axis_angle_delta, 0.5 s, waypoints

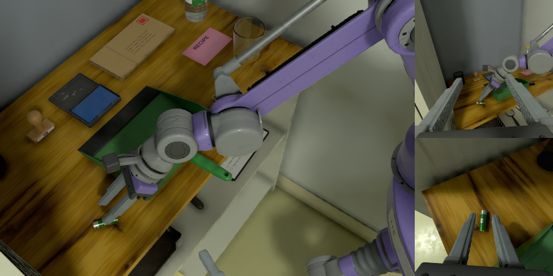R 602 -167 840, 63 11 -77, 17 -99 0, 30. L 480 64 1077, 35 -93 -7, -94 -35 -1, 80. Camera 468 253 1657, -9 -56 -82, -99 15 0

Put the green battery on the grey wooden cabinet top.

right position: -5.7 -0.3 8.3; rotation: 0.97 0.23 -0.12 0.3; gripper: 8.0
left position: 0.0 0.0 0.0
